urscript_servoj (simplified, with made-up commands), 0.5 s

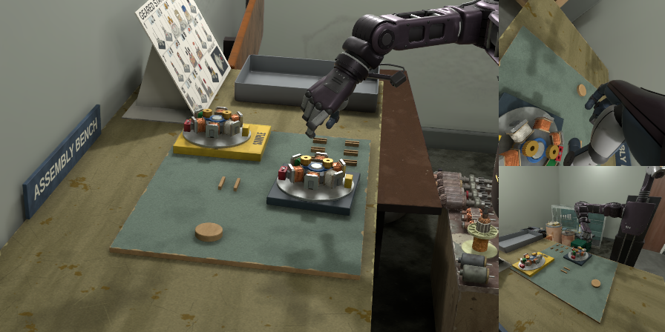R joints 70 85 -70 128 90 -50 -31, 414 -242 148, 29 -12 -95, 39 92 0, 30, tips 12 10 91, 13 69 91, 6 37 62, -8 34 56, -18 33 50. Torso joints 668. Base. Camera 245 1136 734, 19 -88 -43, -97 -22 3
servoj([1.2191, 1.4840, -1.2284, 2.2285, 1.5719, -0.8719, -0.5489])
rq_move(160)
set_thumb([0.012, 0.010, 0.091])
set_index([0.013, 0.069, 0.091])
set_middle([0.006, 0.037, 0.062])
set_ring([-0.008, 0.034, 0.056])
set_little([-0.018, 0.033, 0.050])
set_torso([0.668])
set_base([0.000, 0.000, 0.0000])

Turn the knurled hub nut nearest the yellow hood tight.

servoj([1.2366, 1.4612, -1.2132, 2.2107, 1.6056, -0.9150, -0.5381])
set_index([0.013, 0.068, 0.091])
set_middle([0.006, 0.037, 0.061])
set_little([-0.017, 0.033, 0.050])
set_base([0.000, 0.000, 0.0004])
